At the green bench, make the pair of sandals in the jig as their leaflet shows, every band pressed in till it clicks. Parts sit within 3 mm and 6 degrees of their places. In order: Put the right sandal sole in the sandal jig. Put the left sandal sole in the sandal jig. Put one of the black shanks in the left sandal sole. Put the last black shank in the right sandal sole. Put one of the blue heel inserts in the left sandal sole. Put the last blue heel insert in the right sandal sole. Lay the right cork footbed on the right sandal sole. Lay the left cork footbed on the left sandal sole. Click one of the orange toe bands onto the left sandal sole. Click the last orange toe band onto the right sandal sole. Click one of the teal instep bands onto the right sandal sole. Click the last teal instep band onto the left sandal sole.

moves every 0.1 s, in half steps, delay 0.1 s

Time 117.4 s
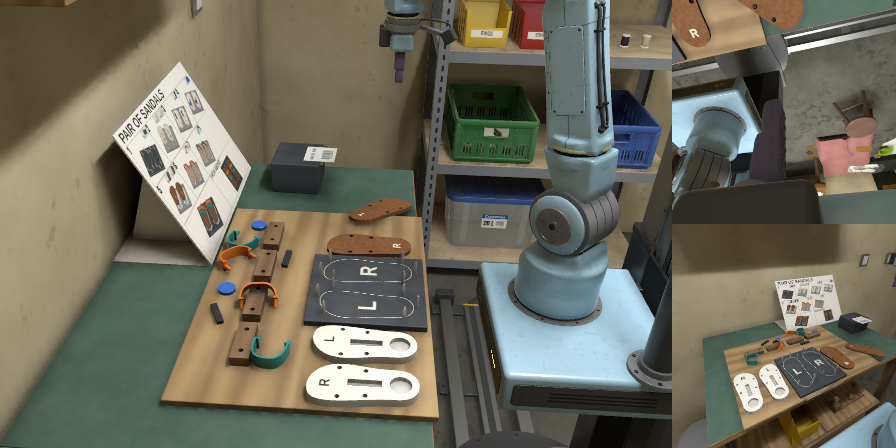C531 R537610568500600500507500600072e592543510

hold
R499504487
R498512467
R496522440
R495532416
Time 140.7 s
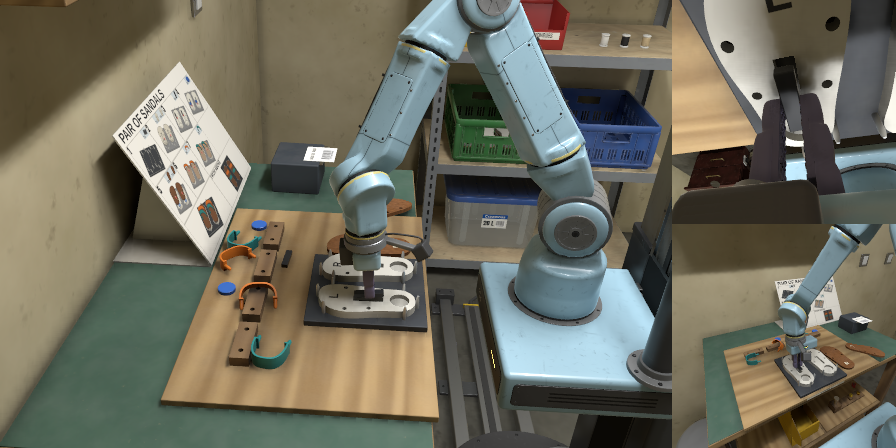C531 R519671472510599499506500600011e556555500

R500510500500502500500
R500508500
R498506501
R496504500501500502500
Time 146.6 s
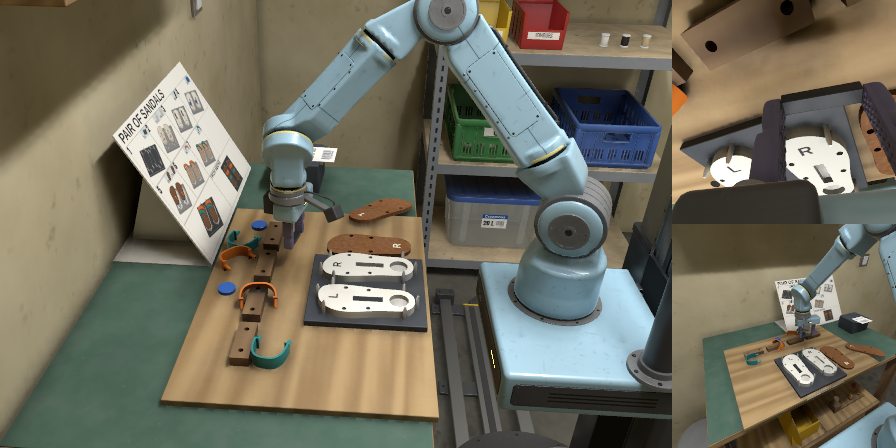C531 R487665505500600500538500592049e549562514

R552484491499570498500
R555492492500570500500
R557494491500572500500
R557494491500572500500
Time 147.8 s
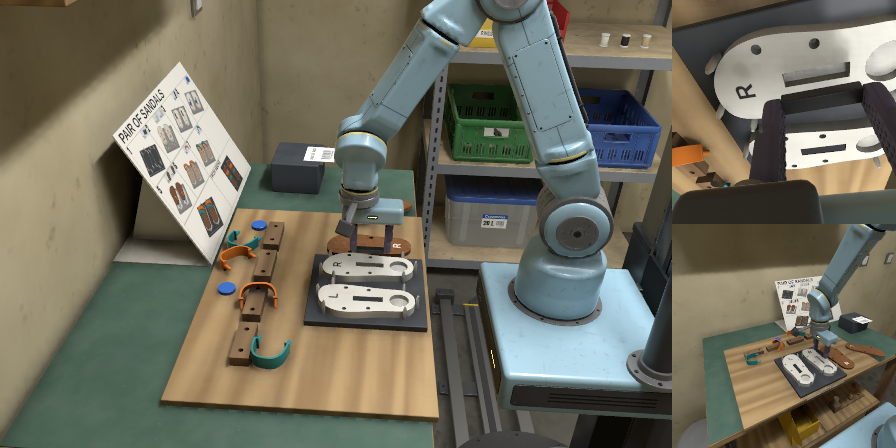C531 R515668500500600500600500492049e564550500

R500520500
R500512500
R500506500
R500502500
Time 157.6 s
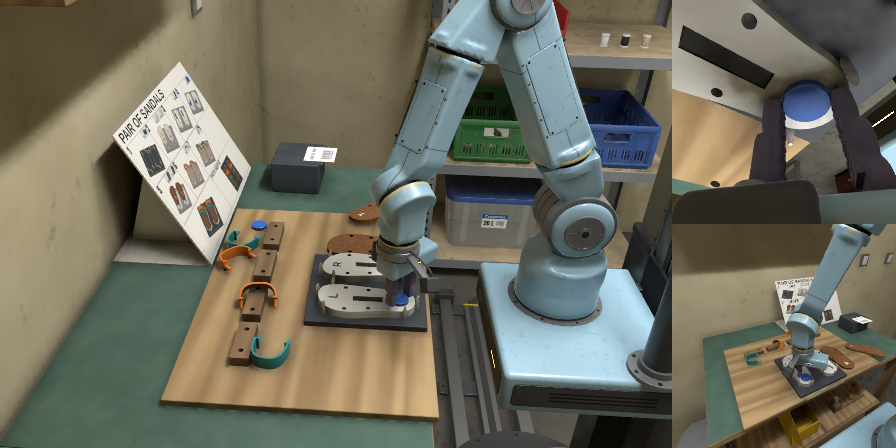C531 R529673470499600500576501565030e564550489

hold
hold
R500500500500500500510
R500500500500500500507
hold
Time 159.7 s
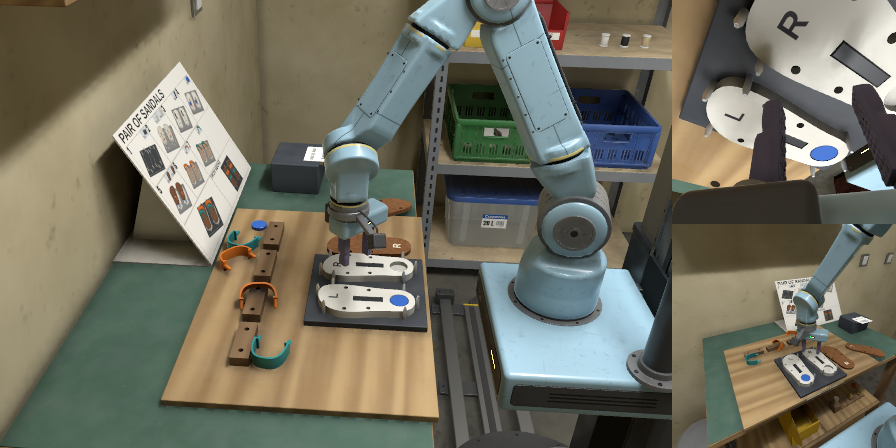C531 R506666494500600500576500565043e559553505

R420500579500498500500
R422500578
R419500581
R423498579
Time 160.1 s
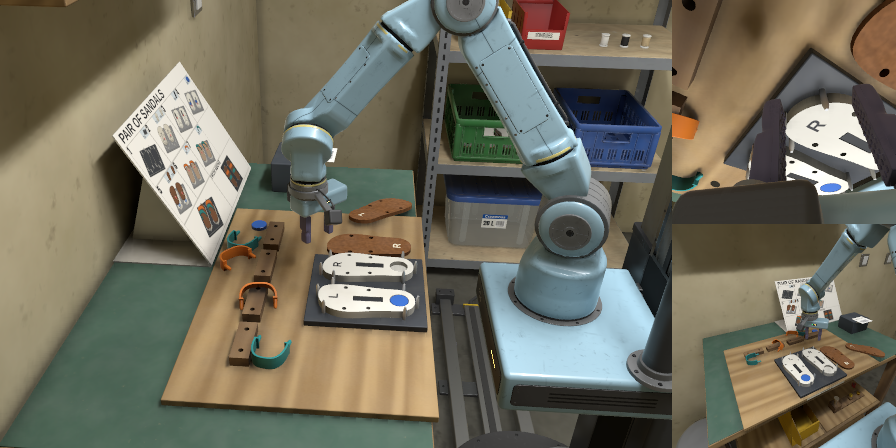C531 R489666512500600500575500566043e550561514

R423500579501498502500
R420500579e457550547
R422504578
R436516565500500500500
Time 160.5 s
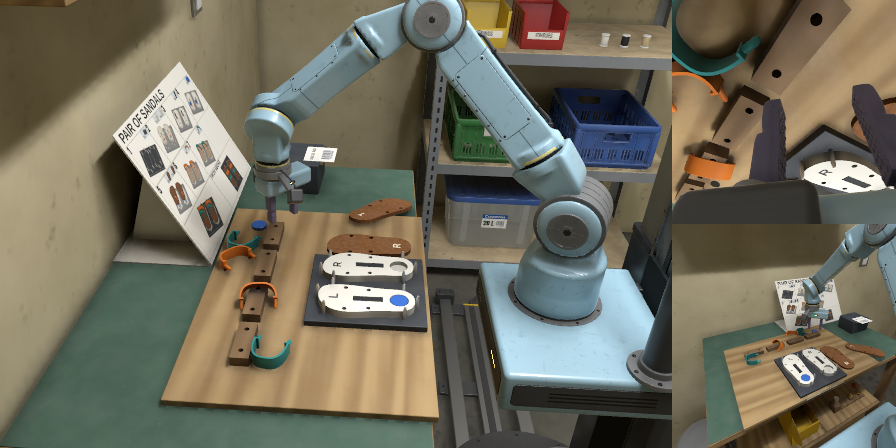C531 R472666529500600500574500567043e541571524

R450528551
R470534528
R490528510
R498516501
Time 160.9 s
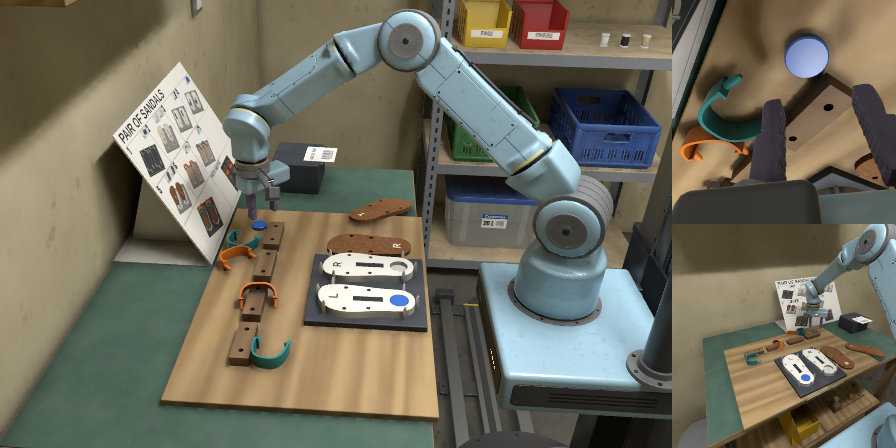C531 R465672537500600500574500567043e535579527

hold
hold
hold
hold
R494514506500498500500
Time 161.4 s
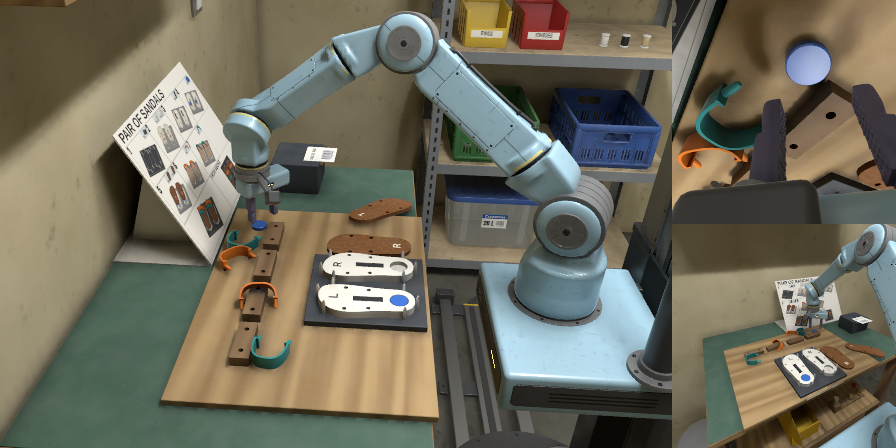C531 R465673537500600500574500567043e535580528

R487528514500498500494
R490532515
R499524510
R502512503
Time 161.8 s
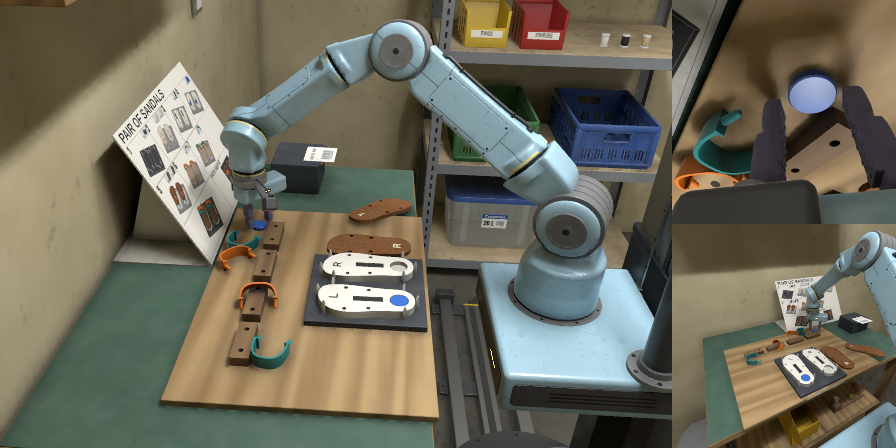C531 R464679539500600500574500568037e532584529

hold
hold
R500500500500500500483
hold
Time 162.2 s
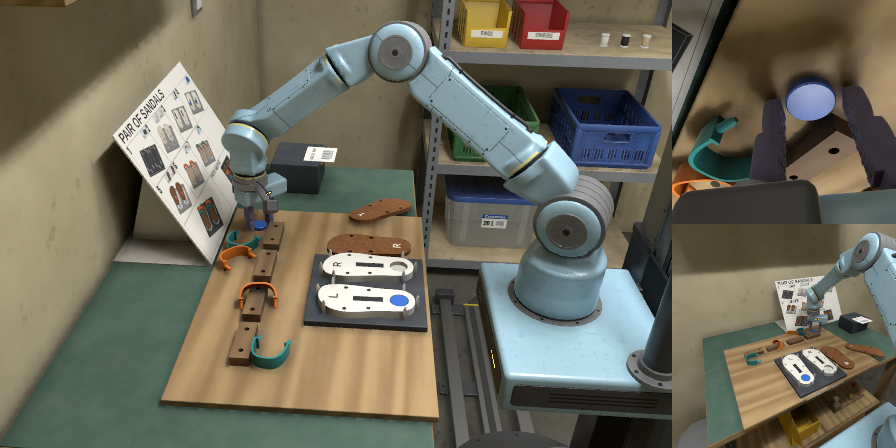C531 R464679539500600500574500568036e532584529

hold
hold
hold
hold
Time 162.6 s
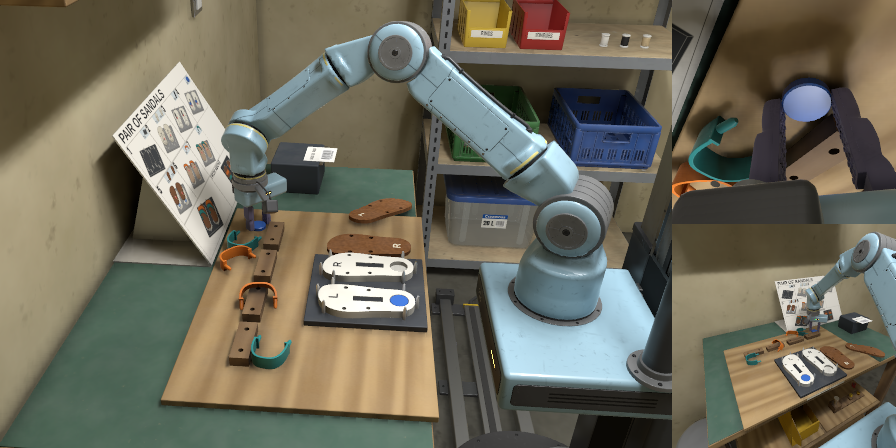C531 R464679539500600500574500568030e532584529

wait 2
R502480499
R507458496
R529446482
R554452465
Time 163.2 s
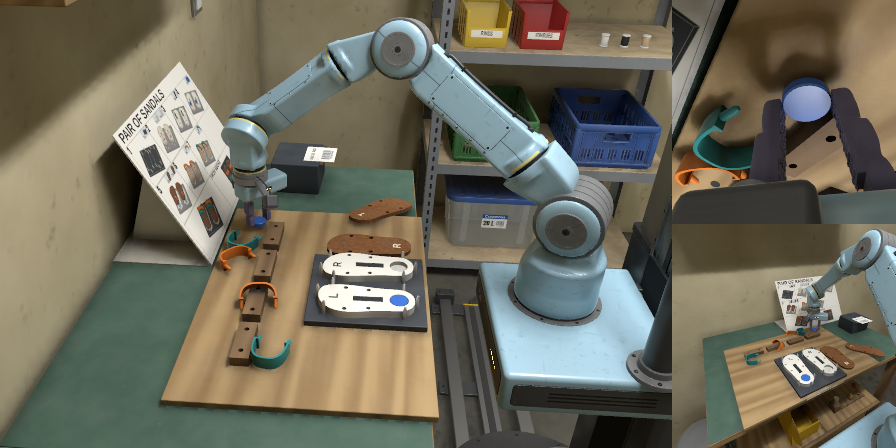C531 R466672538500600500574500568030e536578528

R577468453
R589484446500502500500
R591492442e555444476
R590494443499502498500
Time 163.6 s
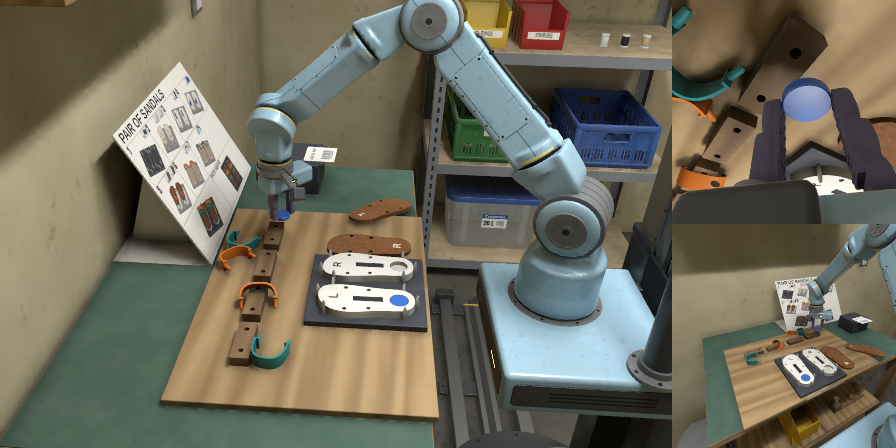C531 R481668528499600500574500567030e548565522

R592496444499502498500
R593496441
R590496443500502500500
R590496443
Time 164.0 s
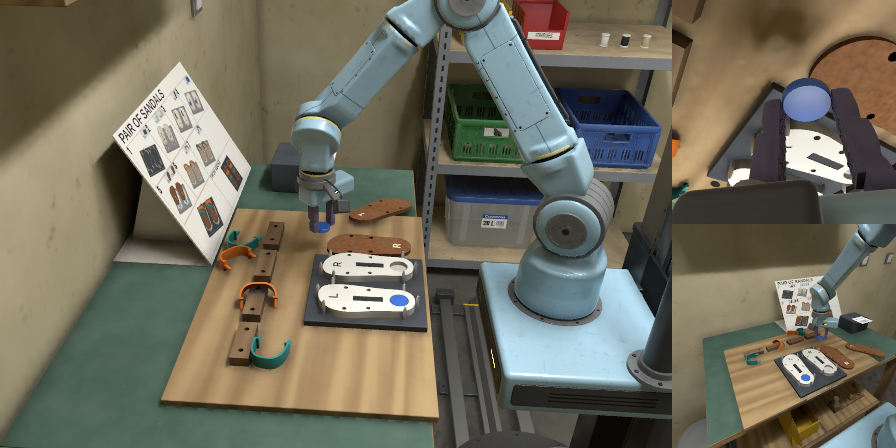C531 R501667515499600500575501566030e559555514

R590496443
R591496442499502498500
R585496448
R573500455
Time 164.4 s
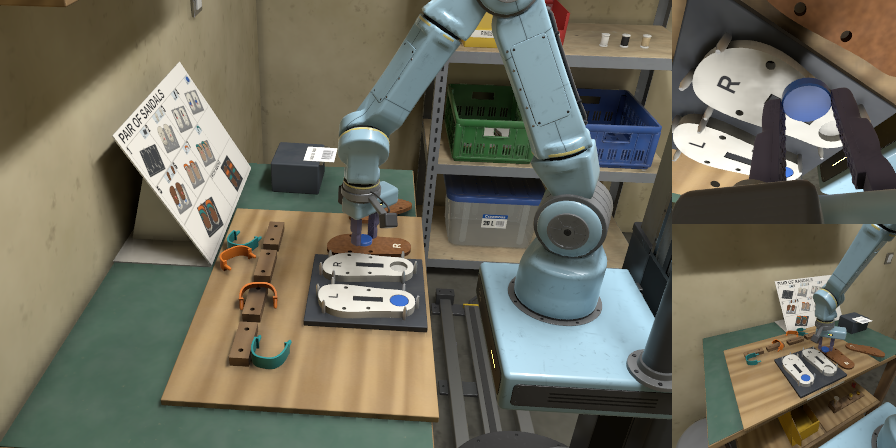C531 R521666503499600500576501565030e571548505

R554506465
R537512477
R518516488
R505520497
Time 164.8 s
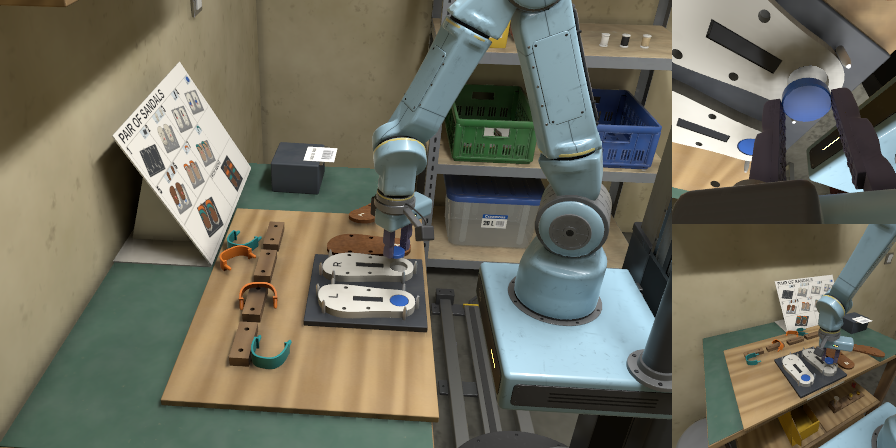C531 R531667496499600500576501565030e574547502

R500520500
R500514500
R500506500
hold
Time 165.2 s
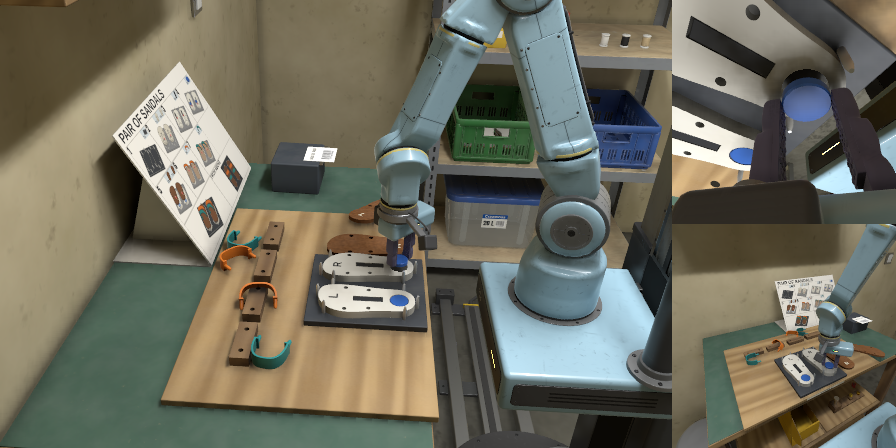C531 R531671496500600500576501565030e570548502

hold
R500504500
R500508500499502503500
R500508500
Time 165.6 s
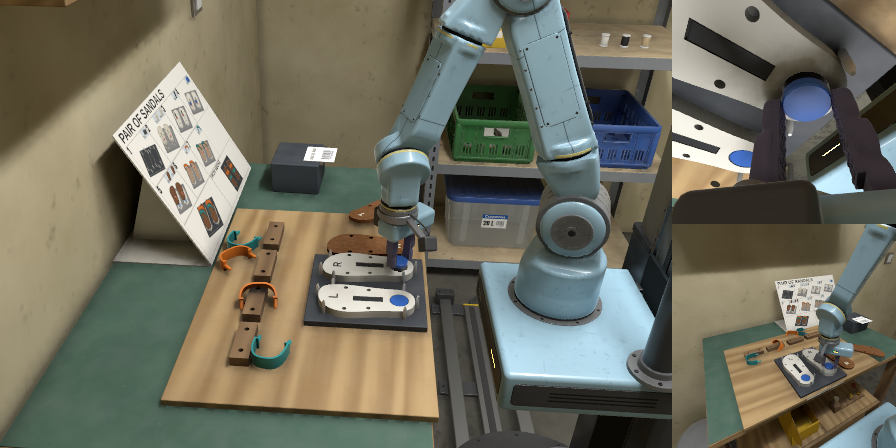C531 R531672496499600500576501564030e570548502

R500504500
R500504500
R500506500
R500506500
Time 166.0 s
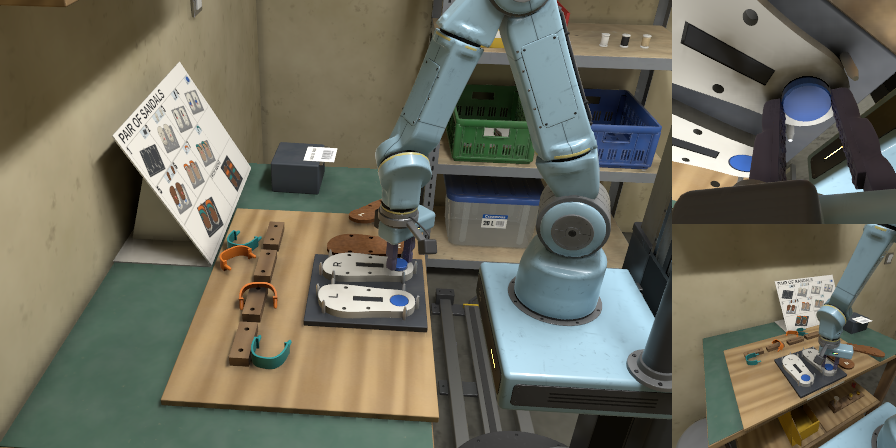C531 R531673496498600499577502564030e569549502

R500504500
hold
hold
R500500500500500500510
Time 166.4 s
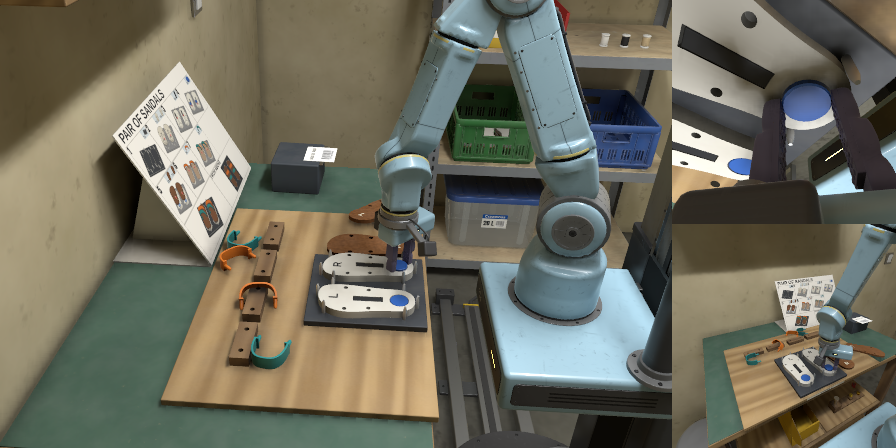C531 R531673496498600499577502564030e568549502

R500500500500500500507
hold
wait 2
R497500499
hold
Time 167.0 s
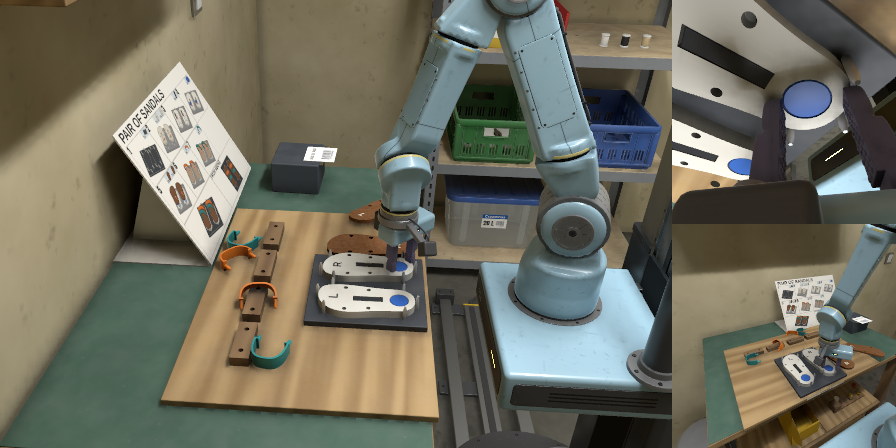C531 R531673495498600499577502564037e568549502

R499500498
hold
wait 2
R501482502500498500500
R501466502500496500530
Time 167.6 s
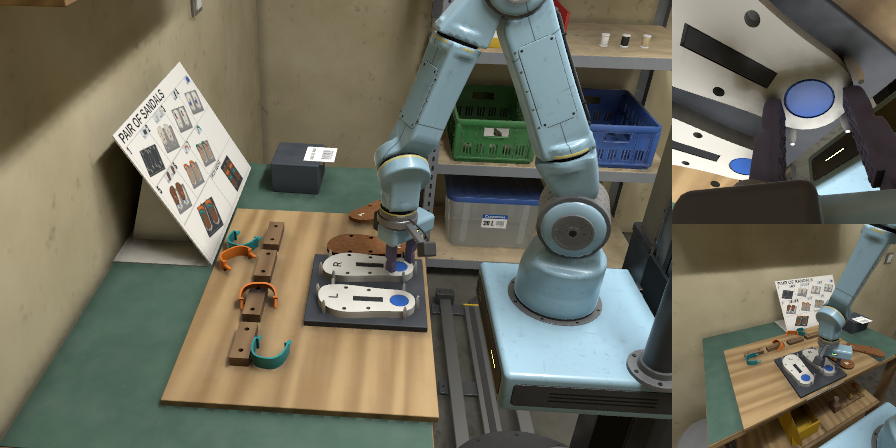C531 R531673495499600499576501564037e570548502

R502466508500492500500
R499476514502484499500
R501486522502474499500
R503496526500468500500
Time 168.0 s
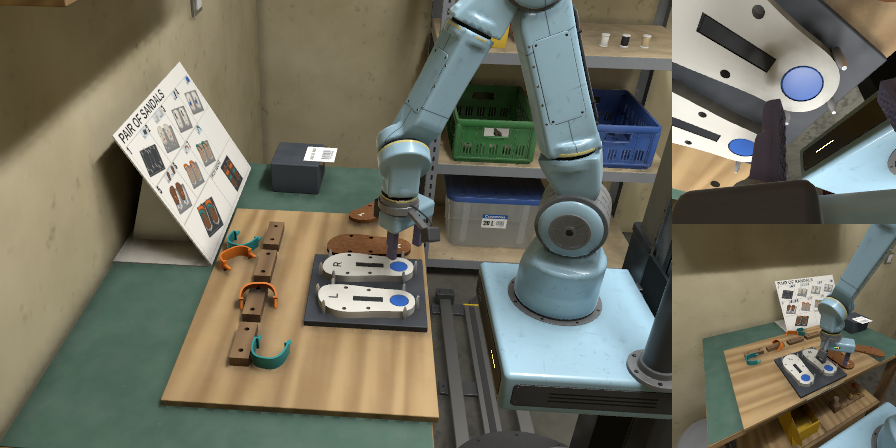C531 R531666498499600500570501571067e576546503

R504502528500466500500e505502525
R502502529502464499500
R503500530502464499500
R502500529500464500500
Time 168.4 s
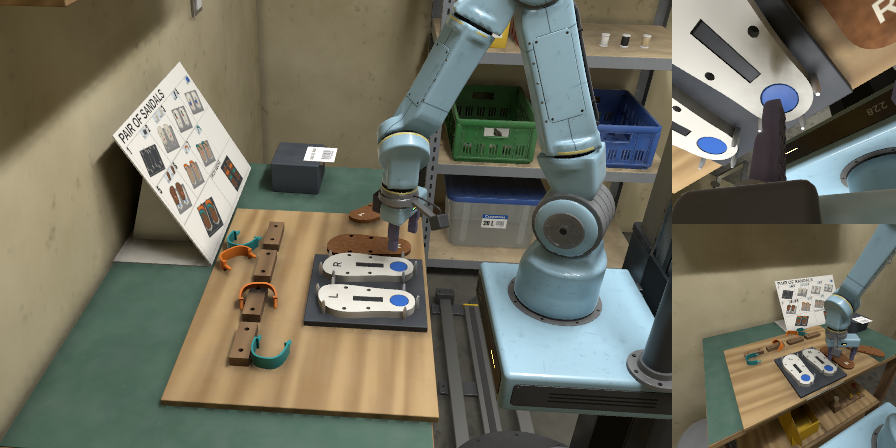C531 R532666504499600500549500587067e577546508

R503500530500464500500
R503500530502466499500
R503502526502468499500
R502506524500470500500
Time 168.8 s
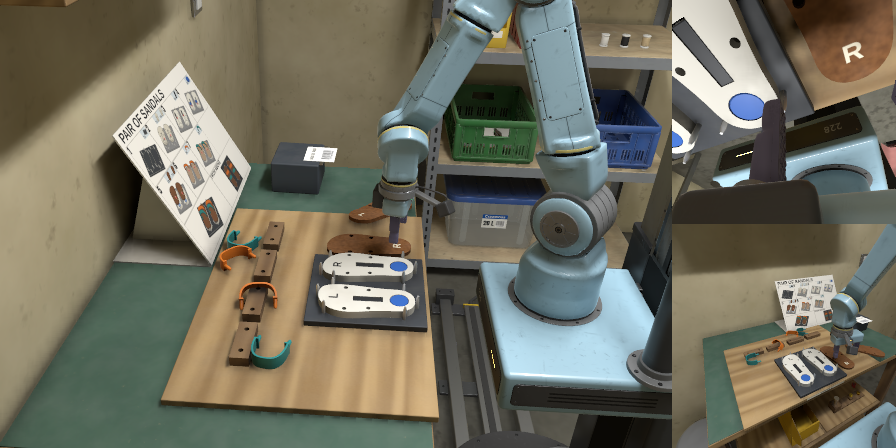C531 R533666510499600500525500597067e578547512

R503518521500476500500
R502530515500482500500
R499532507500490500500
R501526502
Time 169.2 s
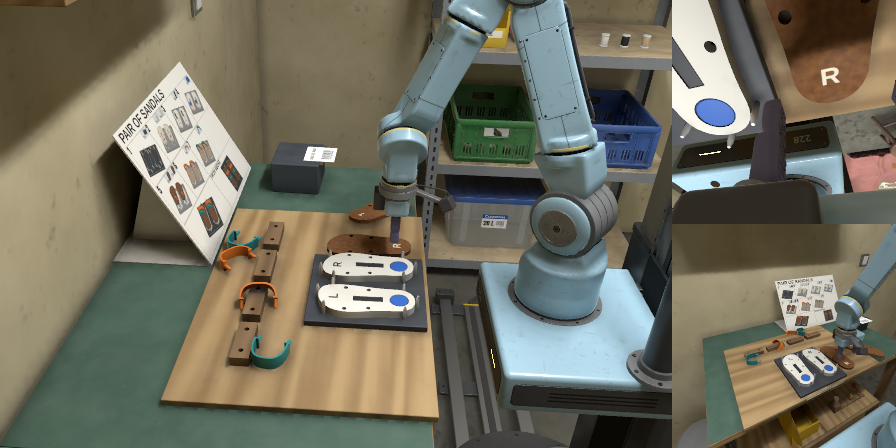C531 R533672514500600500507500600067e573549516

R502514499
hold
hold
hold
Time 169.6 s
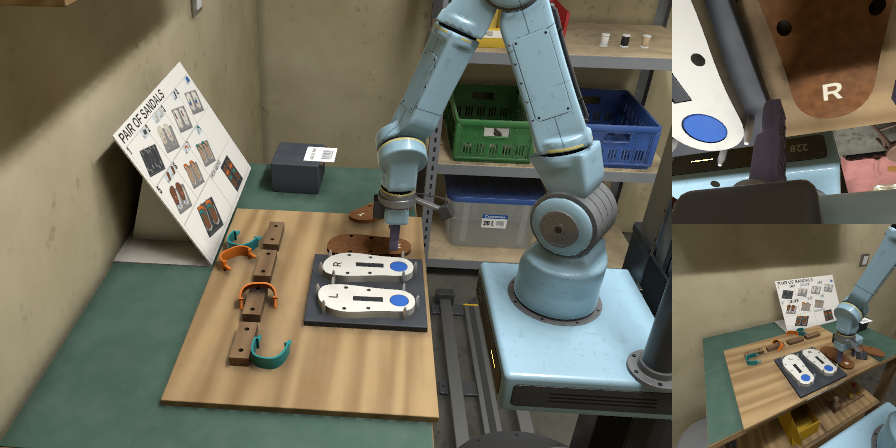C531 R533674514500600500508500600067e571550517

R488512502
R477524504
R481528504
R493524504
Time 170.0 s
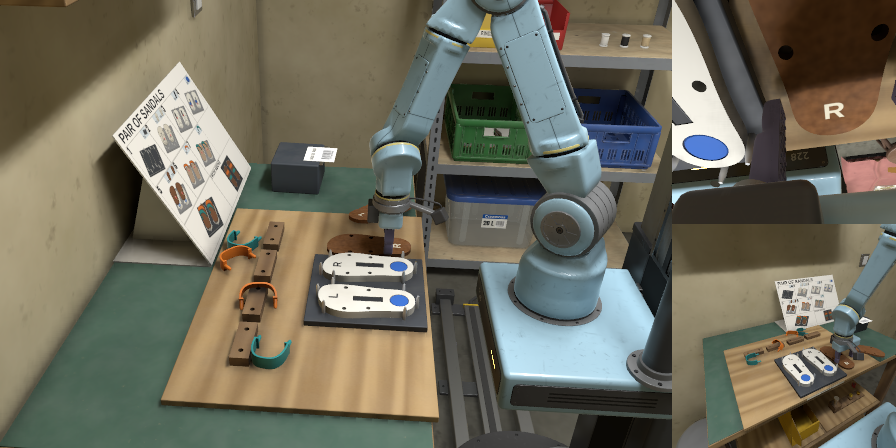C531 R530678515500600500508500600067e566553518

hold
hold
R500500500500500500500
R500500500500500500482
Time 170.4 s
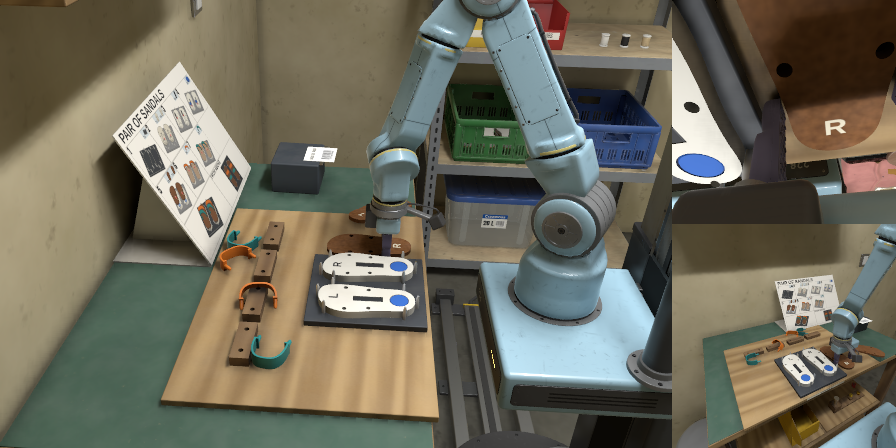C531 R530680515500600500508500600067e564554519

hold
hold
hold
hold
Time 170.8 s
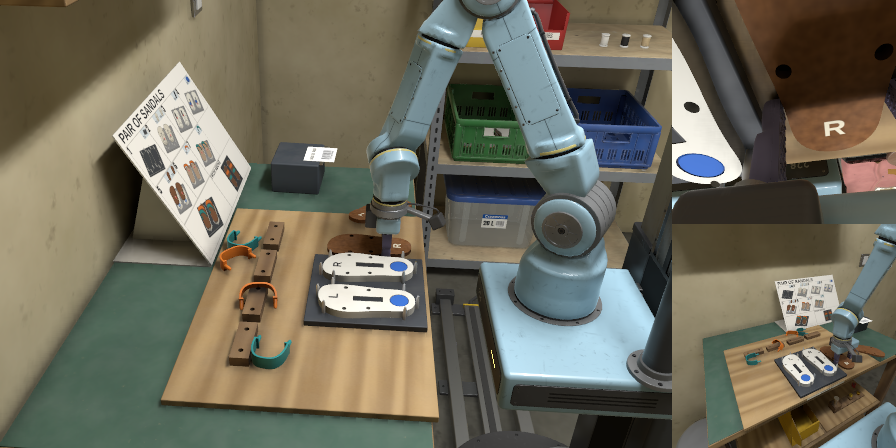C531 R530680515500600500508500600062e564554519

hold
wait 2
R500480500
R500458496
R498438480
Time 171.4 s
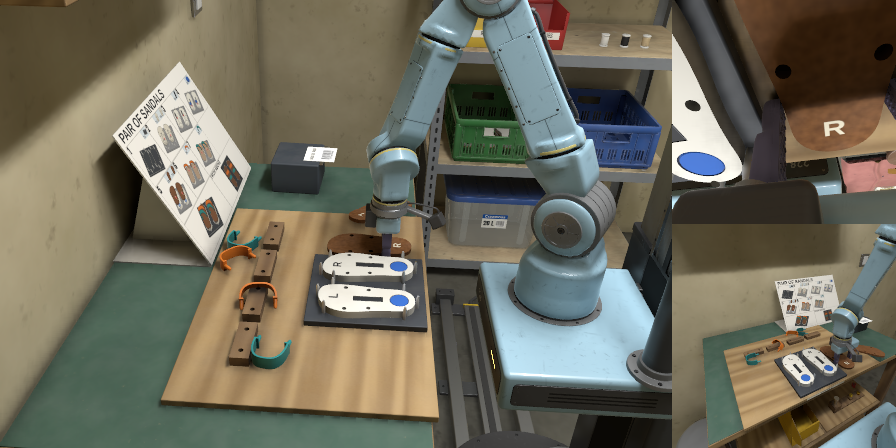C531 R530677515500600500508500600062e569552518

R496432461
R495446434
R494466414
R493486417e498496471
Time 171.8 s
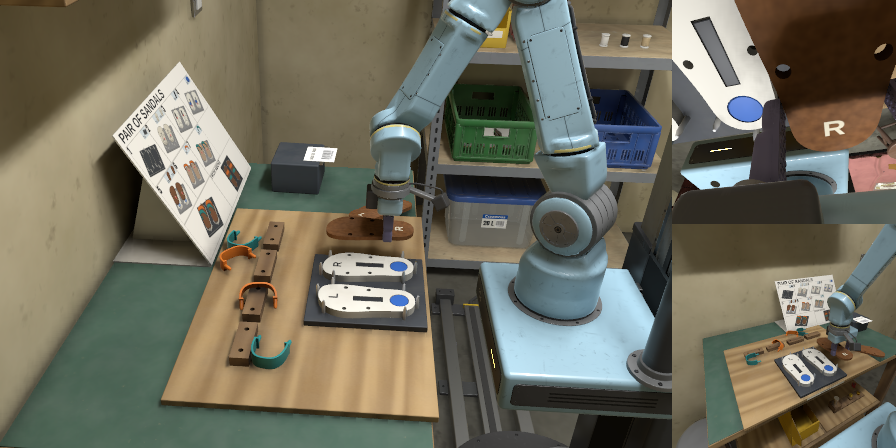C531 R529664504499600500508500600062e577546508

R495498429500500500500e488502482
R496514456
R496526477
R499526494
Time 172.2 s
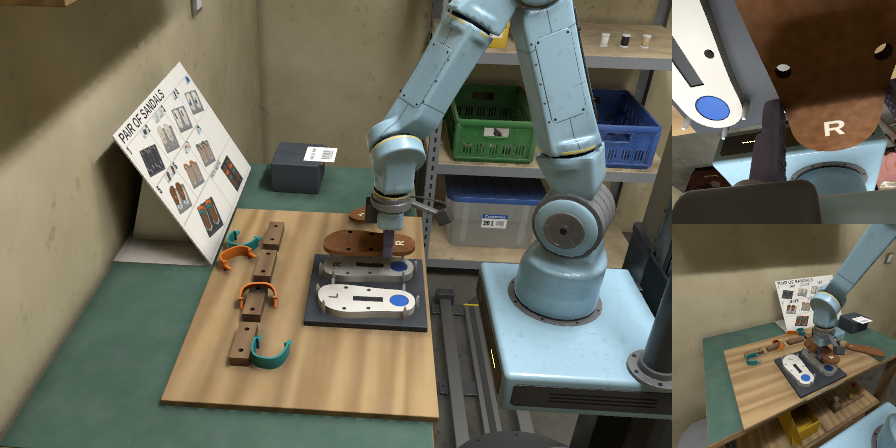C531 R528665491499600500508500600062e572548506

R501518497
hold
R498502501
hold
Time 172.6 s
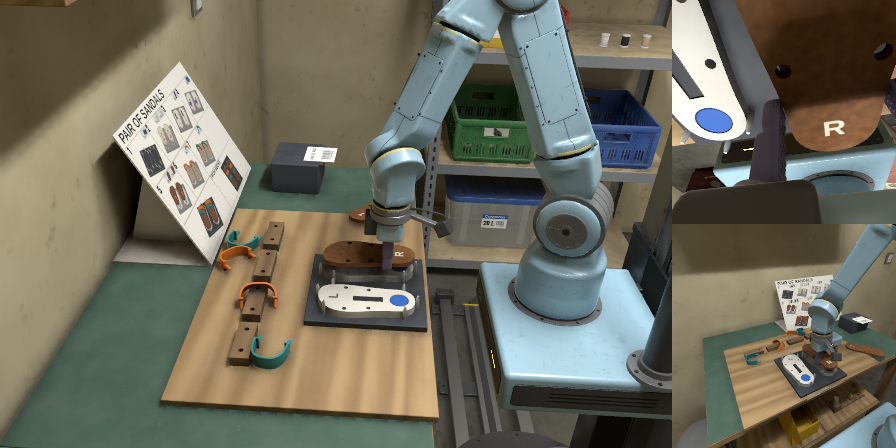C531 R528668491500600500508500600062e570549506

hold
hold
R500504500
R500510500
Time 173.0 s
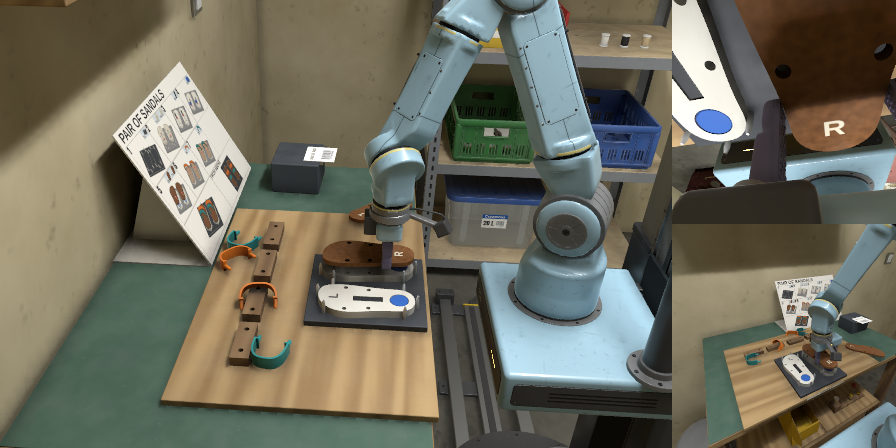C531 R527669491499600500508500600062e570549506

R500512500
R502512499
R502514499
R500514500
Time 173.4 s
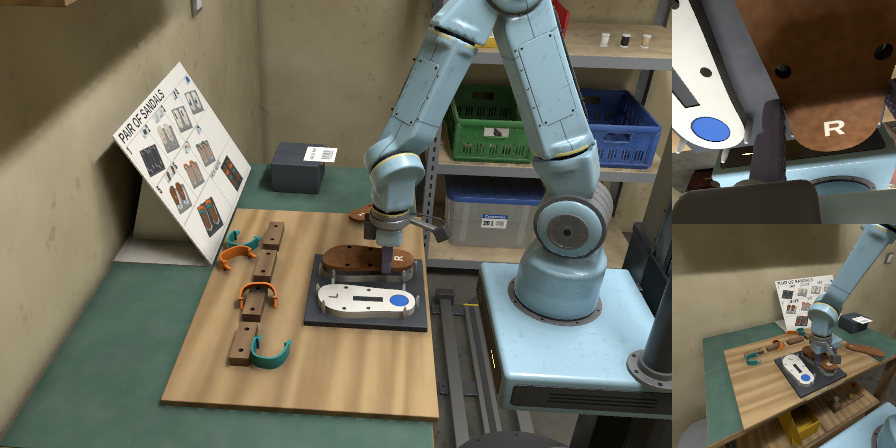C531 R528671491499600500508500600062e567550506

R500510500
R501506502
R501504502
R500502500
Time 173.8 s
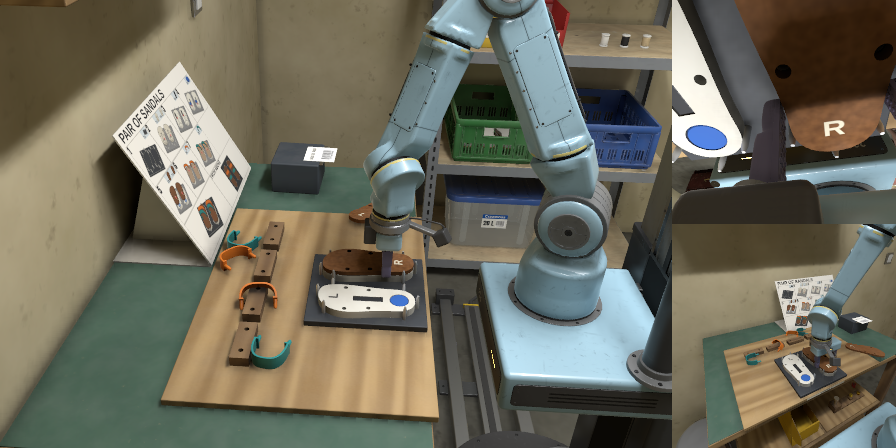C531 R528673491499600500508500600062e565551506

hold
hold
R500500500498500501510
R500500500498500501508
hold
